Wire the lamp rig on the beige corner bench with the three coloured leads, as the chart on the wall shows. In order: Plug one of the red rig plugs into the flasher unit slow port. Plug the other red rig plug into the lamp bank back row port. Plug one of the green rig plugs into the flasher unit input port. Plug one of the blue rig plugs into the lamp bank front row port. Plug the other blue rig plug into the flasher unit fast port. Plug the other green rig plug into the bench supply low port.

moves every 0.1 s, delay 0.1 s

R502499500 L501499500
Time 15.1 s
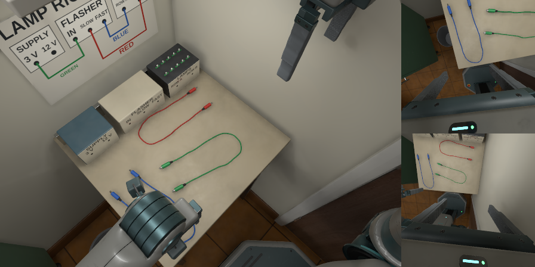C563 R551596338500600500574500568128e576568267 L486667265500600500573500568128e434617200

L502499500
L505500501500499499500
L510501503501498497500
L516502505501496495500
L523503507501493492500
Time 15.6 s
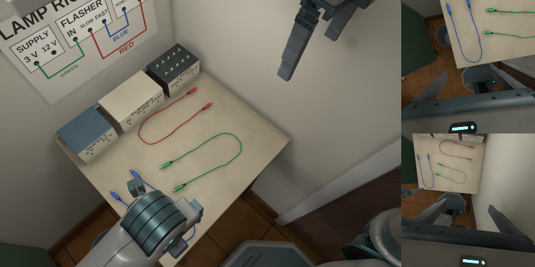C563 R551596338500600500574499568128e576568267 L488667265502600500573498569128e434617201

L530503509501491489500e501501507
L538503511501489487500e501500507
L544502512501487484500e501501508
L551501513500484481500e500504511
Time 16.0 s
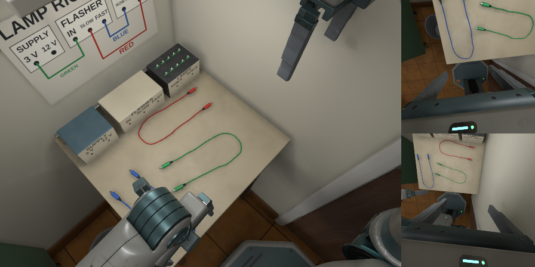C563 R551596338500600500574499568128e576568267 L498668268515599502564489576128e434617203

R501500499 L556499514498482478500e499506512
L561496515496479476500e500506514
L565491516494477474500e500506515
L567486516491475472500e500507516
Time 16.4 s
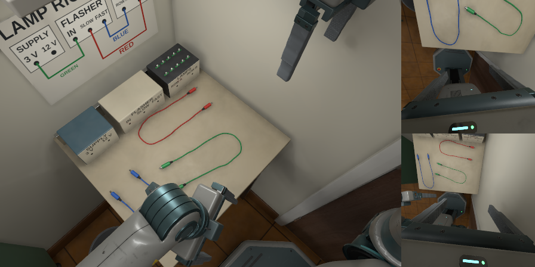C563 R551596338500600500574499568128e576568267 L517668273538593505541479588128e435618207

R502499500 L569481517488473470500e500508517
L568476519485471468500e500509517
L566471521481470466500e500509517
L563467523478469464500
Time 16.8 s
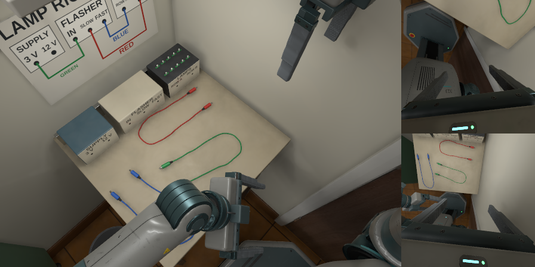C563 R551596338500600500574500568128e576568267 L540662278564576508504486599128e436619213

L558463526474469463500
L552461529471469463500
L544460532468469463500
L537460536466470462500e501513520
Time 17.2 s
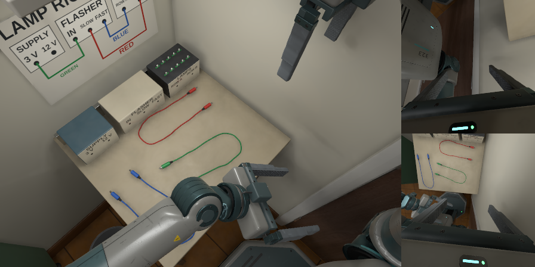C563 R551596338500600500574500568128e576568267 L559650287586549516470523593128e437621219

L529462539465471462500e501515521
L520466542463472462500e501516521
L512471544462473463500e502514520
L505477545462473463500
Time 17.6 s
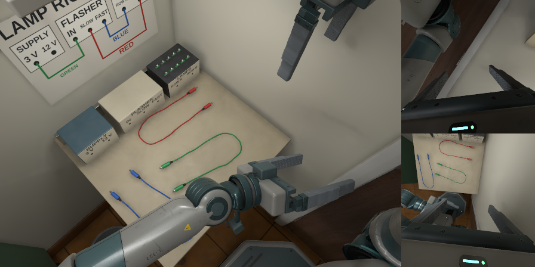C563 R551596338500600500574499568128e576568267 L569638300593521532464572559128e439624226

L499483545463474464500
L493489545465475465500
L488496543466477466500e503514518
L485502541468478468500e504512517
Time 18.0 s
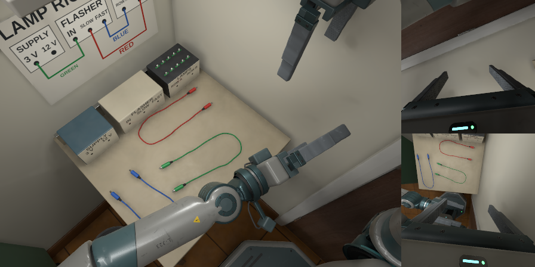C563 R552596338500600500574500568128e576568267 L569632315584503554489599512128e441627232

L482507537471479470500e504509515
L481510533473480472500e505508514
L480513529476482474500e504508512
L481515525478483477500e504507511
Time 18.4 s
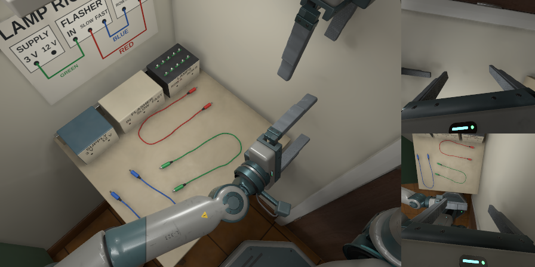C563 R552596338500600500574500568128e576568267 L563635328569499572525594477128e442630238

L482516521481485479500e504506510
L484516516483486482500
L486515513486488485500
L488513510489490488500e502504506
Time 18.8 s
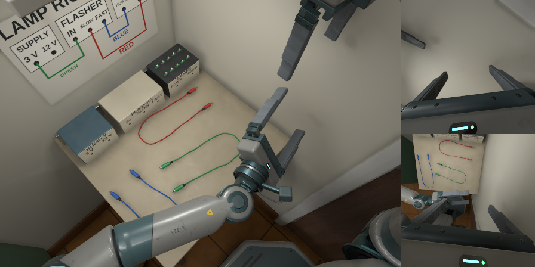C563 R551596338500600500574500568128e576568267 L556640335556502583551578464128e444632241

L490510507492492491500
L493507504494494494500
hold
L499501501
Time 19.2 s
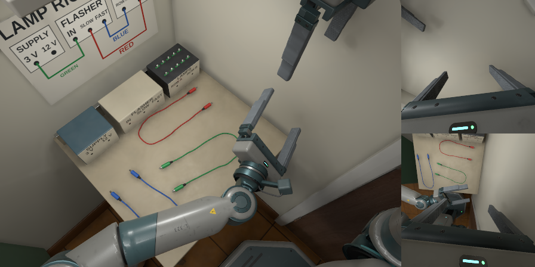C563 R551596338500600500574500568128e576569267 L553644338548505587562568462128e445633243

hold
hold
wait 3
L501498499
L501498498
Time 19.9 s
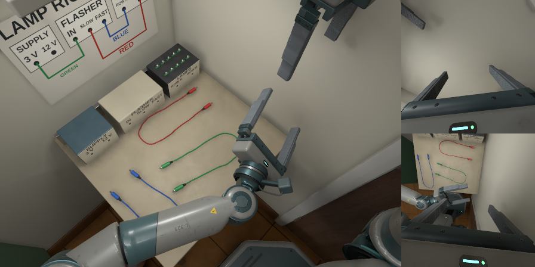C563 R552596338500600500574500568128e576569267 L553644338548506588563568461128e445633243

hold
hold
L501499499
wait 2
L500499500500499499500
L490499502498497495500
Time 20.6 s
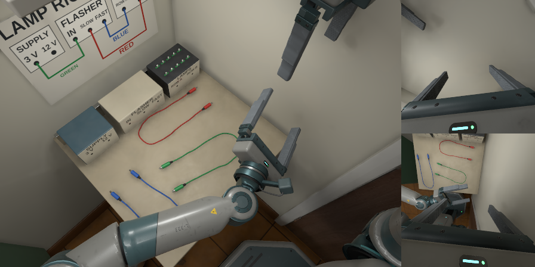C563 R552596338500600500574500568128e576569267 L553644338548506588563568462128e445633243

L470500508494492488500
L441502513489485479500
L413508516485477469500e473531473
L389518513481471461500
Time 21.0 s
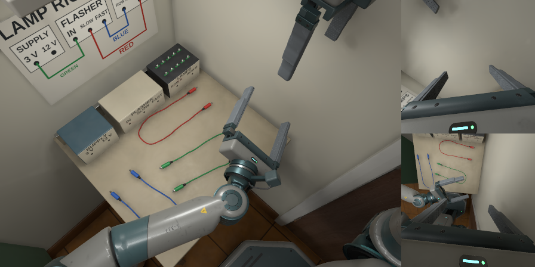C563 R552596338500600500574500568128e576568267 L541644342539507592577553464128e442637241

L376530506479467456500
L372541496479466455500
L380547487480467457500
L396548480483470462500
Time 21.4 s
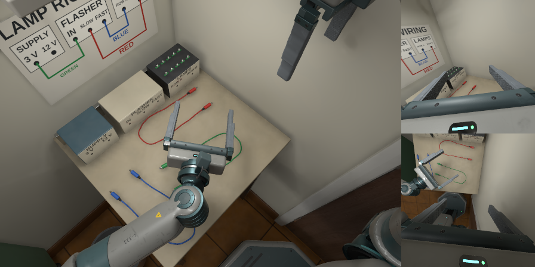C563 R551596338500600500574500568128e576568267 L499655345509519598600501491128e431650227

L420541478487475470500
L448530482491482480500
L473516489495490489500
hold
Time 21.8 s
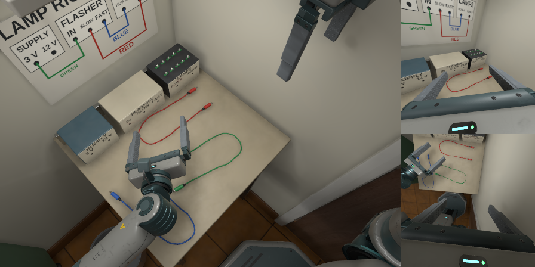C563 R551596338500600500574500568128e576568267 L473668339492535593593469520128e424661214

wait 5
L502499500
hold
hold
L502499500
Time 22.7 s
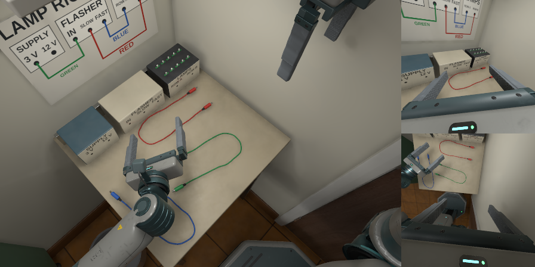C563 R551596338500600500574500568128e576568267 L471669338490536593592467522128e424662213

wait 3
B500501499
B502502496
B503504492
B504505488
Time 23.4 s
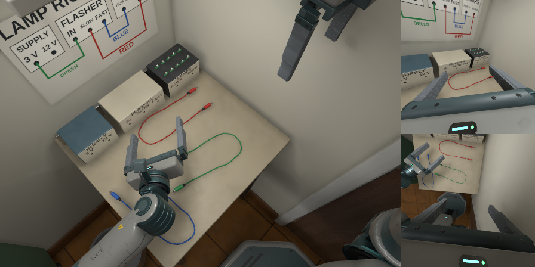C563 R552596338500600500574500567128e576568267 L472669339491536593592467522128e424662214

B505506486
B505507484
B505508484
B505508484
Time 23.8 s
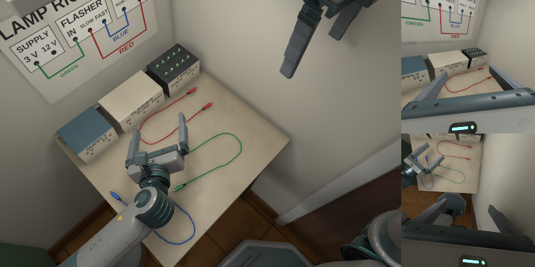C563 R553596339500600500577500564128e575568267 L474669343495536593593467518128e421662220

B505507486
L501499500 B504505488
B503503491
B502502495
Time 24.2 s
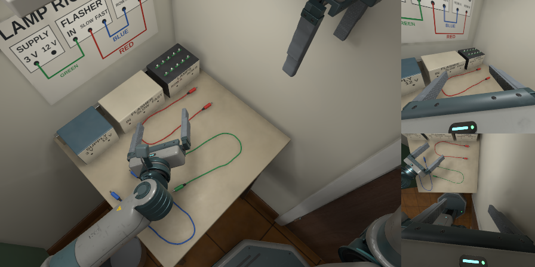C563 R555596340501600500579499561128e574568266 L476669347498536593593467514128e418662226

hold
B500501499
B501501497
B502502495
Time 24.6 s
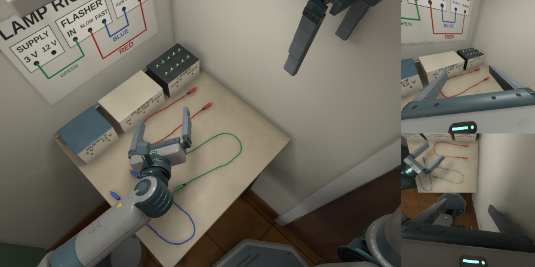C563 R556596340500600500580500560128e574568266 L476669348499536593593467513128e417662228

B502503494
B502504493
B503504492
B503504492
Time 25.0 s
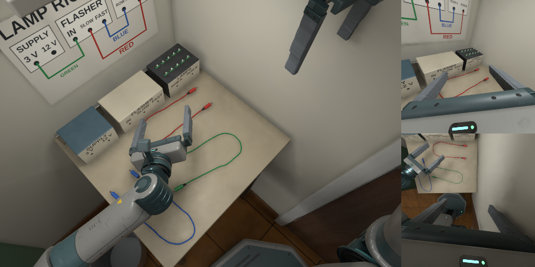C563 R557596340500600500581500559128e573568266 L477669350501536593594467512128e416662231

B503503492
B502503492
B502503493
B502503494
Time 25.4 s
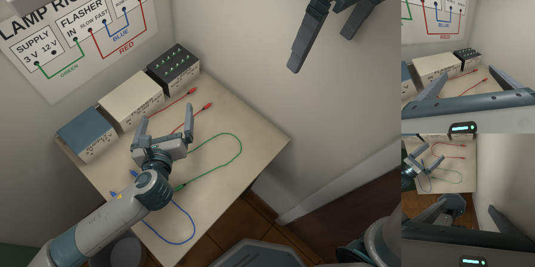C563 R558596341501600500582499557128e573568267 L479669352503536593594467510128e415662234

B502503495
hold
hold
hold
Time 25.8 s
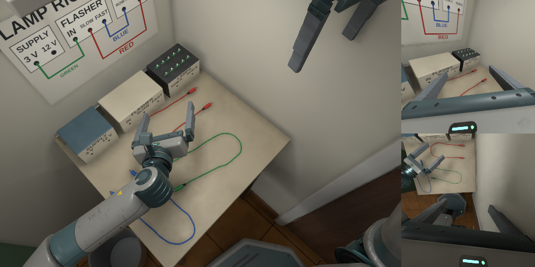C563 R558596341501600500583499556128e572568266 L479669353505536593594467508128e414662237

hold
hold
hold
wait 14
L505504508495505502460
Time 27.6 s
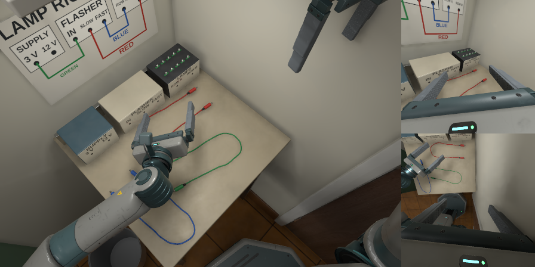C563 R558596341500600500583500556128e572568266 L480669353505536593594467508128e414662237

L509510518489511504460
L514516531481518508460
L517521538476522510460
L519522542474525512460
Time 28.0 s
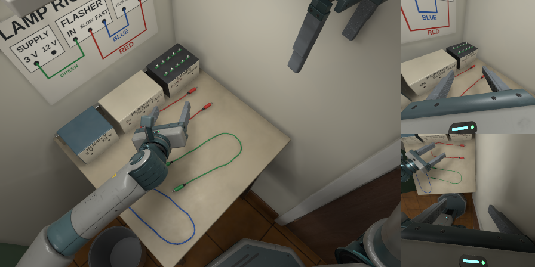C563 R558596341501600500583499556128e572568266 L482674360514549586596473500073e416657240

L518522543473525514472
L518521542474524515500
L517519538476522516500
L515518534479519516500
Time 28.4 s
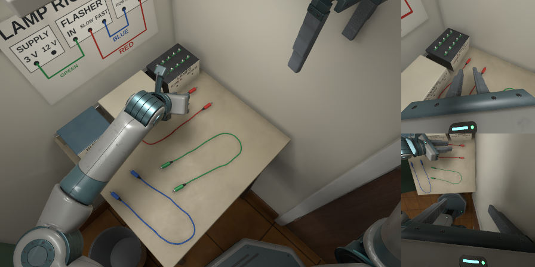C563 R558596341501600500583499556128e572568266 L488682375525576560597486478030e429646258

L512516532481517516500
L509515529484515515500
L508513525486512514500
L505509516491508510500
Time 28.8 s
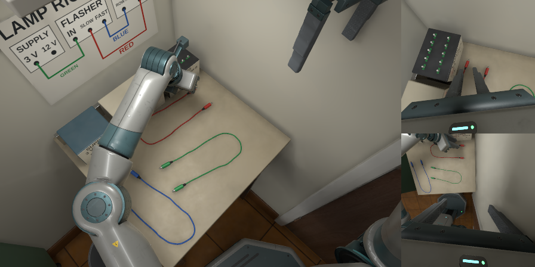C563 R558596341500600500583500556127e572568266 L492687386520591537592496460030e453643279

L503504508
hold
L499500500500500502500
hold
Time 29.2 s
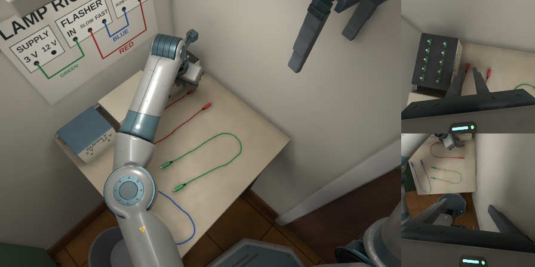C563 R558596341500600500583499556128e572568266 L493689389516594531589500455030e467643286

hold
hold
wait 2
L500499498
hold
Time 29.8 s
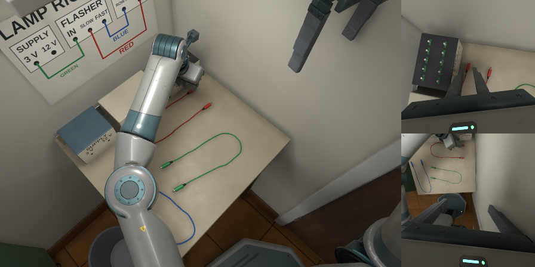C563 R558596341500600500583500556127e572568266 L493689389515594531589501455030e468643287

L500499498
hold
hold
L501507502500502500500
L503515505500503499500
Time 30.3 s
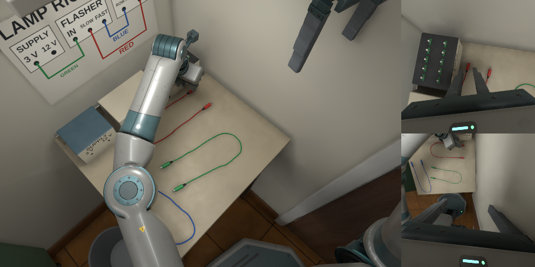C563 R558596341500600500583500556127e572568266 L493689389515594531589501455030e467643286

L504525508500505499500
L504530508500505499500
L503529505
L502524502
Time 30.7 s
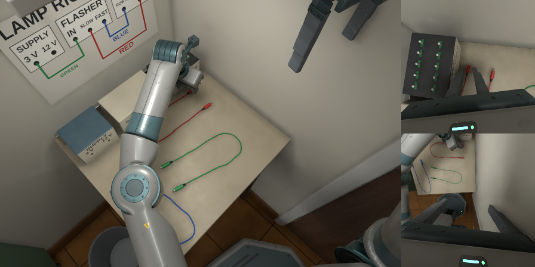C563 R558596341500600500583500556127e572568266 L494698392518594529587499450030e469647289

L501514500
L501506499501500500470
hold
L501502499
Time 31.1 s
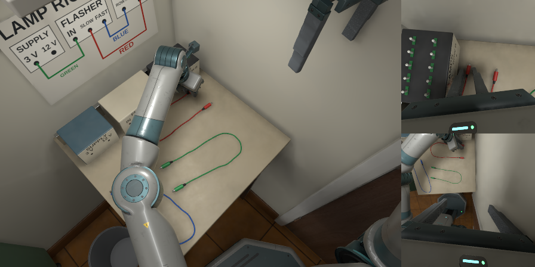C563 R558596341500600500583500556127e572568266 L494702392518594530587500450012e469651289

hold
L502501499
L504493497
L507481493e501487499
L507465485500495500500e492474491
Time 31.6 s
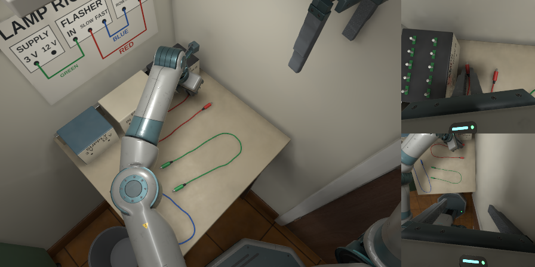C563 R558596341500600500583500556127e572568266 L495702392518594530586500450011e468651289

L503455477500488500500e483468484
L491462469499477500500e472470476
L479475463499467500500e465474471
L469488460499460499500e463478469
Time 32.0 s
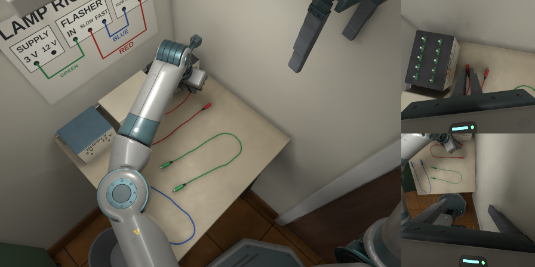C563 R558596341500600500583500556127e572568266 L495690386514594532592500461011e462641284

L466494459499457499500e467479469
L465497459499456499500
L465497458499455500500
L464498458499455500500
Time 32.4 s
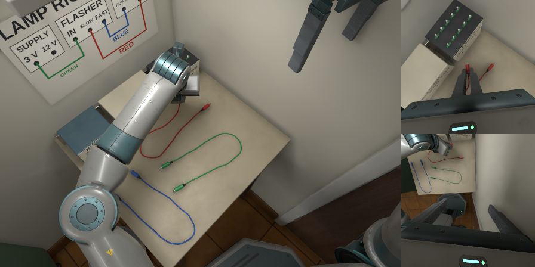C563 R558596341500600500583500556128e572568266 L484687373498594535600499508011e450633273

L464498459499456500500e487483479
L465505465499460500500e490489484
L467513474499466500500e493497491
L473520488499478500500
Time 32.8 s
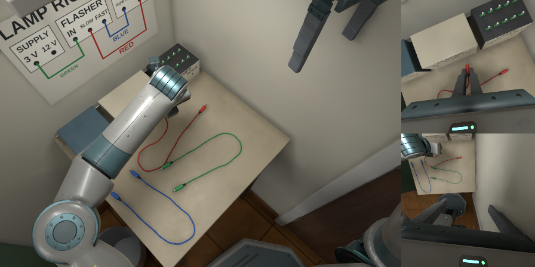C563 R558596341500600500583500556128e572568266 L471687360481594529583499556011e444628265

L481521499500489500500
L490515503500496500500
hold
hold
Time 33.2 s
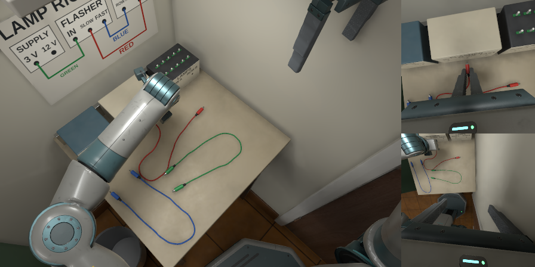C563 R558596341501600500583499556128e572568266 L463694358476594524570499571011e442630265

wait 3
L501499500
hold
hold
L501498502499500499500
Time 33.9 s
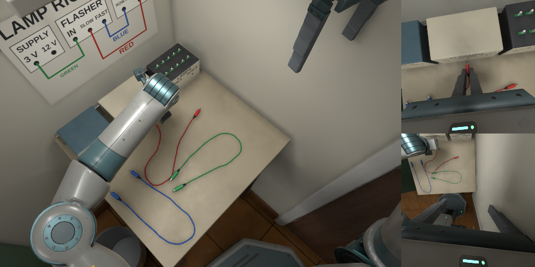C563 R558596341500600500583500556128e572568266 L463694358476594524570499572011e442630265

L501497505497500497500
L499497506
L498498506
L496498505
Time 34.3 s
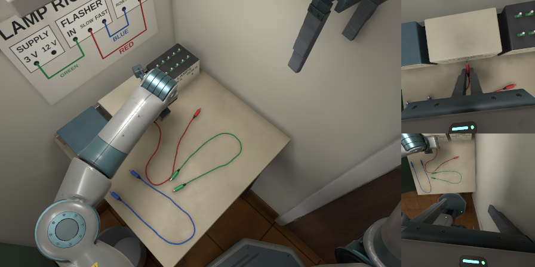C563 R558596341500600500583500556127e572568266 L463694359478595522570500572011e444631267

L496498504
hold
hold
hold
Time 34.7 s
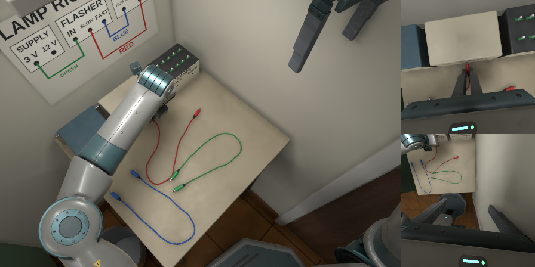C563 R558596341500600500583500556128e572568266 L462694360479596521570500572011e444632268

L498499503
L497499504
hold
hold
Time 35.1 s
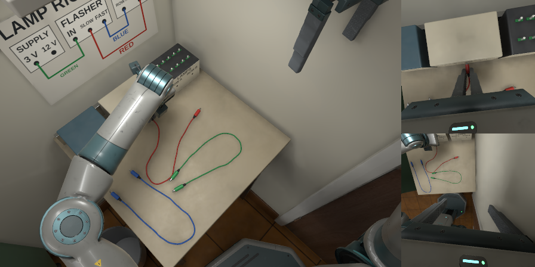C563 R558596340500600500583500556128e572568266 L462694361479596520570500572011e445632268

L498499503
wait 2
L496499505
L494499507
L492499509
L491499509
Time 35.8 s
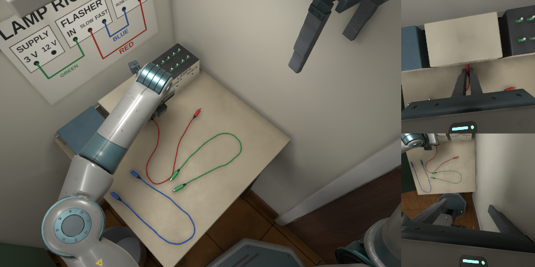C563 R559596340500600500583500556128e572568267 L461693361480596520570500572011e445633269

L493499507
L494499507
L497499504
L500499501
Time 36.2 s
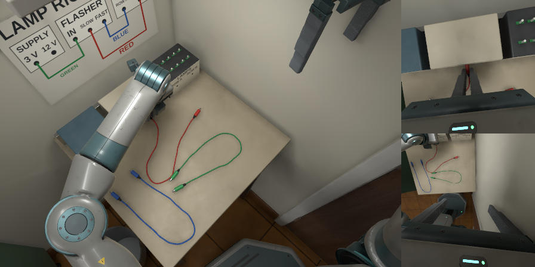C563 R559596340500600500583500556128e572568267 L461693362480596519570500572011e446633269

L501499500
L502499499
hold
hold
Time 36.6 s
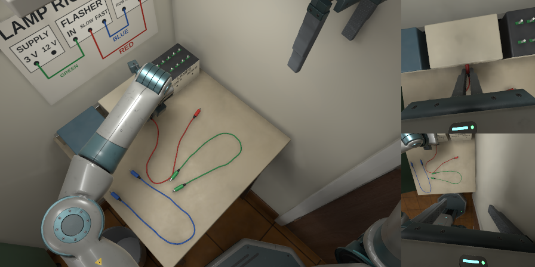C563 R558596341501600500583499556128e572568267 L461694362479596521570500572011e445633268

hold
L502498500500500500519
hold
L501499499
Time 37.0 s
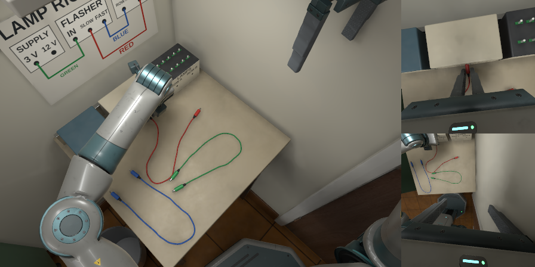C563 R558596341501600500583500556128e572568266 L461694362479595521570500572030e444632268

hold
L502493498
L504483496e504490499
L511469495500504500500e506482496
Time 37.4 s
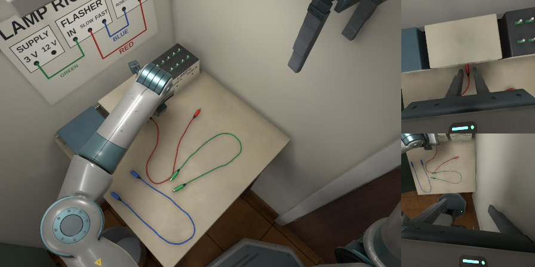C563 R558596341501600500583500556128e572568266 L461693362479595521570500572030e445632268

L519457493500511501500
L529461496500522501500
L535478501501533501500
L538498507501541501500
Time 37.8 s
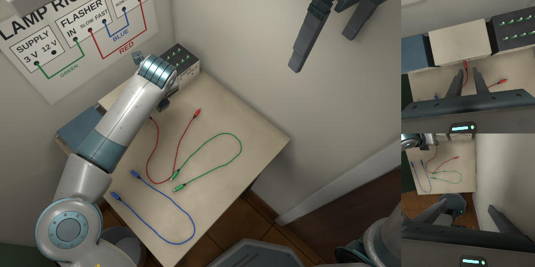C563 R558596341500600500583500556128e572568266 L466681360481595524577500564030e446625266

L539509510501545500500e494517503
L540513511501547500500e495520506
L541513510502547500500e496522508
L542514509502547500500e498525510
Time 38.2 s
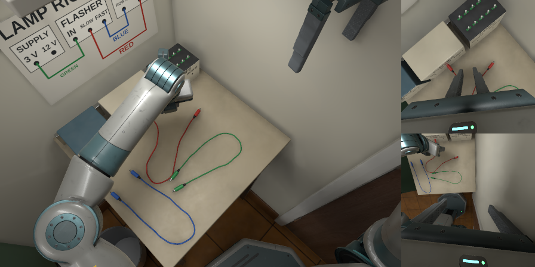C563 R558596341501600500583499556128e572568266 L479682362494595531598500518030e445629267

L540514508502547500500e502526514
L536512507502542499500e505523515
L529509506501533499500e506520513
L519505504501522499500
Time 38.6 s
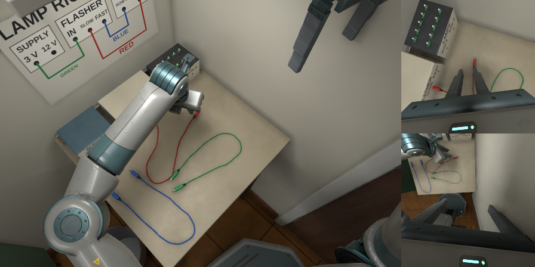C563 R558596341501600500583499556127e572568266 L493687365512594531593500464030e445637271

L510503501
L505500500501505500500
L502500499
hold
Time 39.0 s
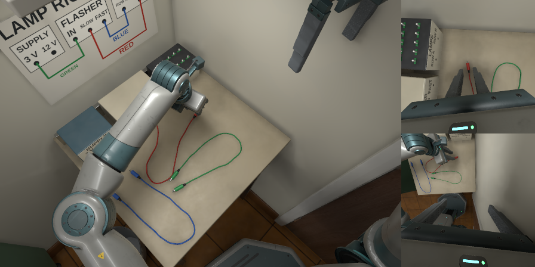C563 R558596341501600500583499556128e572568266 L497689366518594529585500447030e446640273

hold
L502507502
L503515505499499500500
L504526507
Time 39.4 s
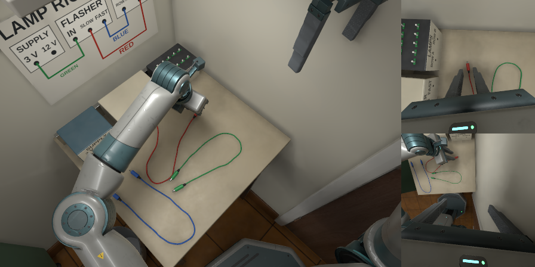C563 R558596341500600500583500556128e572568266 L498690366518594529584500446030e446641273

L504530507
L503529505
L502524503
L502514501
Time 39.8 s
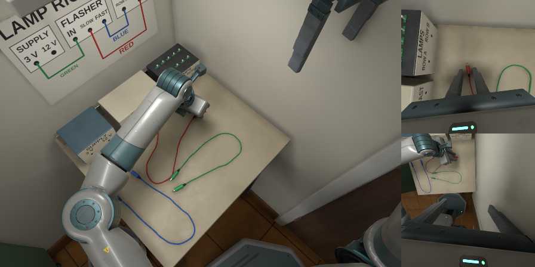C563 R558596341501600500583499556128e572568266 L499700369518594528585500447030e447646275

L501507499500500500470
hold
hold
hold
